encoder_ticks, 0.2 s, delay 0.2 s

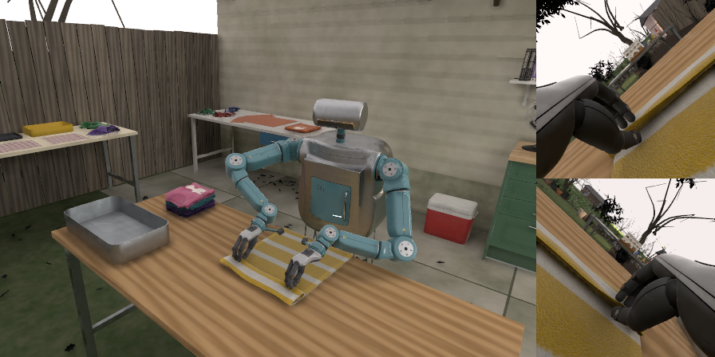R joints 92 31 -120 110 -3 -74 115, 581 -118 827, 50 2 -87, 87 4 50, 9, tips 16 36 123, 21 60 125, 4 61 125. L joints 34 26 -48 110 -18 -64 58, 580 123 828, 50 -1 -86, -86 2 -50, 15, tips 15 -32 124, 21 -62 125, 4 -63 125. Torso joints 245. Base. Camera 1403 690 1576, -72 -60 -34, -64 76 2
3092,2404,681,3295,2011,1210,3360,9,16,36,123,21,60,125,4,61,125,2435,2342,1506,3302,1838,1324,2710,15,15,-32,124,21,-62,125,4,-63,125,245,0,0,2048

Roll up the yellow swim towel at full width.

3155,2408,707,3286,2228,1294,3262,28,15,24,124,21,70,126,4,70,125,2511,2331,1518,3295,2026,1203,2630,28,15,-24,124,21,-70,125,4,-69,125,245,0,0,2048
